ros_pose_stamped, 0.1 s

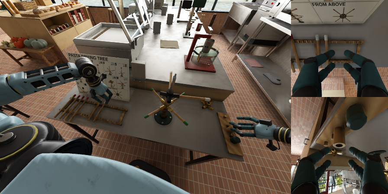R 507 -347 871, 45 53 -72, -76 65 0, 44, tips 18 -30 131, 19 30 131, -19 31 131, -19 -30 131. L 357 383 913, 3 0 -100, 15 -99 1, 21, tips 19 18 131, 19 -19 131, -19 -19 131, -19 19 131. Base. Camera 123 28 1368, 58 24 -78, 37 -93 0
right_pose: {position: {x: 0.5065, y: -0.3474, z: 0.8713}, orientation: {x: -0.390, y: 0.842, z: 0.156, w: 0.339}}
right_gripper: {position: 0.0443}
right_thumb: {thumb_x: 0.0181, thumb_y: -0.0301, thumb_z: 0.1314}
right_index: {index_x: 0.0186, index_y: 0.0304, index_z: 0.1313}
right_middle: {middle_x: -0.0186, middle_y: 0.0306, middle_z: 0.1311}
right_ring: {ring_x: -0.0186, ring_y: -0.0303, ring_z: 0.1310}
left_pose: {position: {x: 0.3574, y: 0.3833, z: 0.9127}, orientation: {x: 0.997, y: 0.074, z: 0.014, w: 0.002}}
left_gripper: {position: 0.0209}
left_thumb: {thumb_x: 0.0190, thumb_y: 0.0183, thumb_z: 0.1309}
left_index: {index_x: 0.0186, index_y: -0.0187, index_z: 0.1312}
left_middle: {middle_x: -0.0186, middle_y: -0.0188, middle_z: 0.1313}
left_ring: {ring_x: -0.0186, ring_y: 0.0185, ring_z: 0.1308}
base: {forward: 0.0000, left: 0.0000, turn_left: 0.000}

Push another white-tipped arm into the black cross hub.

right_pose: {position: {x: 0.5066, y: -0.3476, z: 0.8712}, orientation: {x: -0.390, y: 0.842, z: 0.156, w: 0.339}}
right_gripper: {position: 0.0449}
right_index: {index_x: 0.0186, index_y: 0.0305, index_z: 0.1317}
right_middle: {middle_x: -0.0186, middle_y: 0.0300, middle_z: 0.1313}
right_ring: {ring_x: -0.0186, ring_y: -0.0304, ring_z: 0.1309}
left_pose: {position: {x: 0.3253, y: 0.4327, z: 0.8856}, orientation: {x: 0.997, y: 0.075, z: 0.007, w: 0.001}}
left_gripper: {position: 0.0206}
left_thumb: {thumb_x: 0.0190, thumb_y: 0.0181, thumb_z: 0.1309}
left_index: {index_x: 0.0186, index_y: -0.0185, index_z: 0.1312}
left_middle: {middle_x: -0.0186, middle_y: -0.0190, middle_z: 0.1313}
left_ring: {ring_x: -0.0186, ring_y: 0.0188, ring_z: 0.1307}
base: {forward: 0.0000, left: -0.0001, turn_left: 0.000}
